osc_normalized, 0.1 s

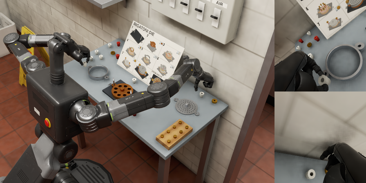R 754 -329 69, 0 0 -100, 91 -41 0, 45, tips 15 6 124, 15 88 125, 6 44 74, -10 40 66, -21 39 60. L 395 307 85, 0 -1 -100, -100 1 0, 10, tips 15 -27 124, 16 -60 125, 7 -44 63, -10 -42 56, -22 -41 51. Base. Camera -430 -1054 1245, 51 54 -67, 73 -68 0

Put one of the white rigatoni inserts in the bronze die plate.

[0.000, 0.000, 0.000, 0.000, 0.000, 0.000, 0.06, 0.000, 0.000, 0.000, 0.000, 0.000, 0.000, 0.000, 0.000, 0.000, 0.000, 0.000, 0.000, 0.000, 0.000, 0.000, 0.026, -0.117, -0.002, 0.001, -0.001, -0.027, 1.00, 0.000, 0.000, 0.000, 0.000, 0.000, 0.000, 0.000, 0.000, 0.000, 0.000, 0.000, 0.000, 0.000, 0.000, 0.000, 0.000, 0.000, 0.000]
